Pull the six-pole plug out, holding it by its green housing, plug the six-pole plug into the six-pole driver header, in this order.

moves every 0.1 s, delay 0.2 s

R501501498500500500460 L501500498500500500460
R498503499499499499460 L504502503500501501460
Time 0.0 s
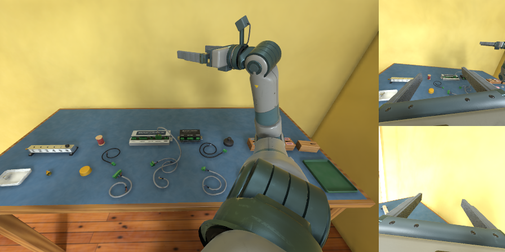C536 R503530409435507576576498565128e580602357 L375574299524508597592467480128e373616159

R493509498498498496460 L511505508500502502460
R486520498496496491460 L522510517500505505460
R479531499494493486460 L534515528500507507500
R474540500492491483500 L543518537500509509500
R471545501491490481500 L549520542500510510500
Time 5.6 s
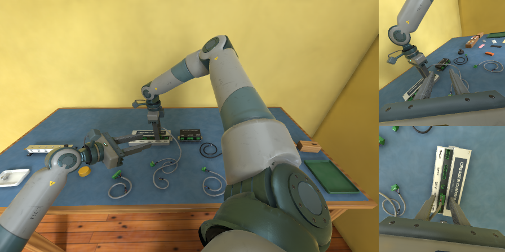C537 R458640413500600499498501600048e525527373 L456607368563536569569516429048e395611238

R502499497501500500460
hold
hold
hold
hold
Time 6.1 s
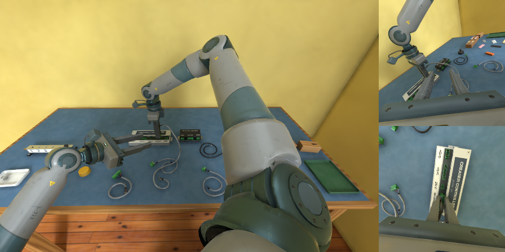C537 R458641413500600500499500600014e525527373 L456607368563536569569516429048e395611237

hold
R501498498
R501496498
R501493498
R501490498
R501487497
R501484497
R501482497
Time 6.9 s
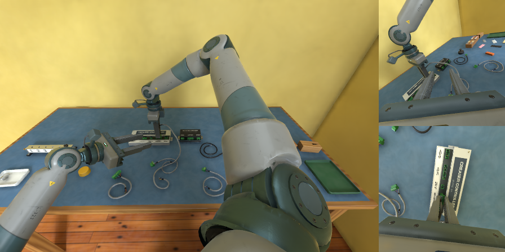C537 R458640413500600499499501600014e526526372 L456607368563536569569516429048e396611237

R501482497
hold
hold
hold
R501503501
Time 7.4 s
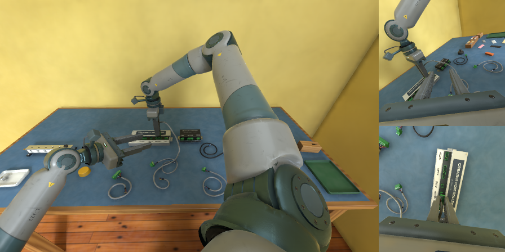C537 R458635413500600500499500600014e527524372 L456607367563536569569517429048e395611237

R501502501
hold
hold
hold
R502496494
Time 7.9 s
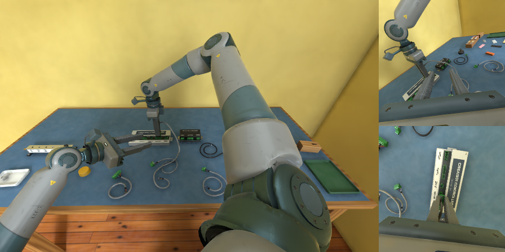C537 R458636413500600500499500600014e526525372 L456607368563536569569516429048e396611237

R502496494
hold
hold
hold
R501494498 L500500499500500500474
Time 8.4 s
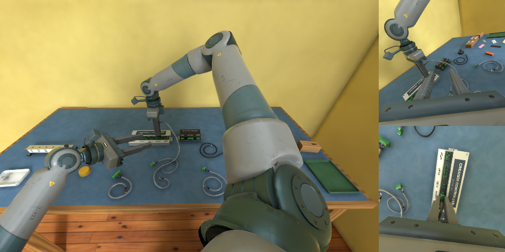C537 R458635413500600500499500600014e527524372 L456607368563536569569516429048e395611238

R501487498
R502476496500499500500
R503470493500497501500
R506470488500493503500
R509474482500488506500
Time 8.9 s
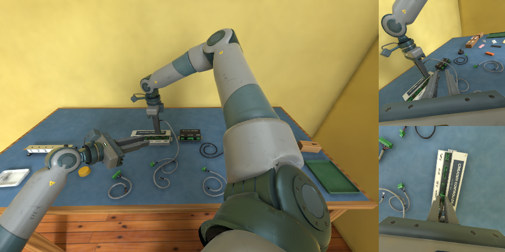C537 R458631412500600500498500600014e528523371 L456607368563536569569516429022e396611237

R512480476500484508500e527516505
R513483473500481510500 L501500499
R513485472500479510500
R513485470499479511500
R513486469499479511500 L500501499
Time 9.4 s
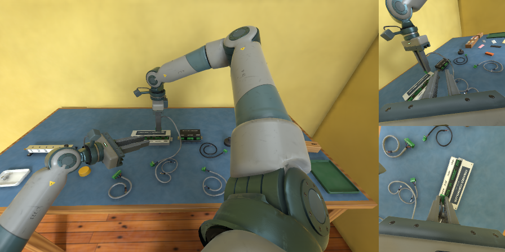C537 R461622406490599499479498598014e542521371 L456607368563536569569516429022e395611238

R513486468499479511500 L501501500
R514486468500478511500 L505503504
R514485468500478511500 L510504508
R514486468499479511500 L513507513
R514486469499480510500 L516508516
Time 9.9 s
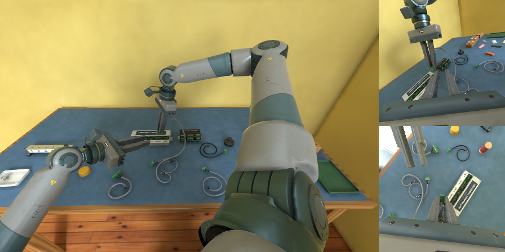C537 R466616395474597494451492587014e563529369 L457607369563536569569516429022e396611238

R512489472499483508500 L517509517
R510492478499486506500 L516509517
R507495485 L513507514
R504497490 L510505510
hold
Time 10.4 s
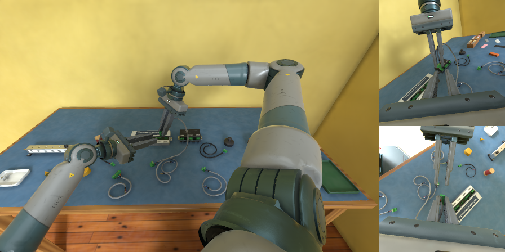C537 R470611385465593487433485573014e577541366 L463611376563536569568516429022e401610244

L503501501500500501500
hold
hold
hold
hold
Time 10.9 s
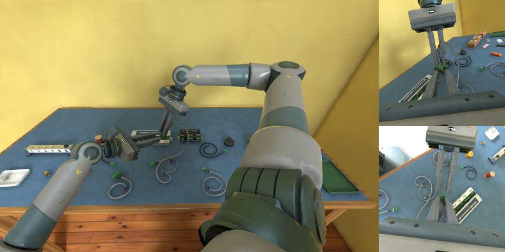C537 R470611384464592486432484571014e578543366 L465612379563536569568516429022e404610246

hold
hold
R502502496 L500499497
hold
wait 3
L500500498
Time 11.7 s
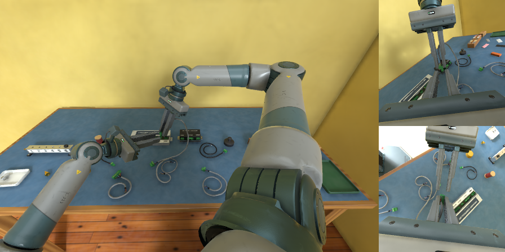C537 R470611384464592486432484571014e578543366 L465612379563536569568516429022e404610246

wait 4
L502501499500500500500
L504502500
L507504503
L509505505
L510506507
L510506508
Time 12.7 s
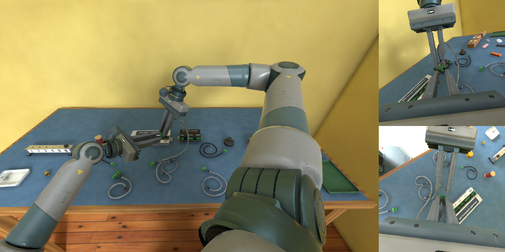C537 R470611384464592486432484571014e578543366 L466613379563536569568516429022e405610247

L510505508
R502500496 L510505508
L508504507
L506503505
Le525490521
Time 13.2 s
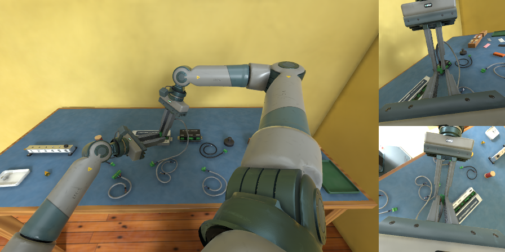C537 R470611384464592486432485571014e578543366 L470615383563536568568516428022e409610250

hold
hold
hold
hold
hold
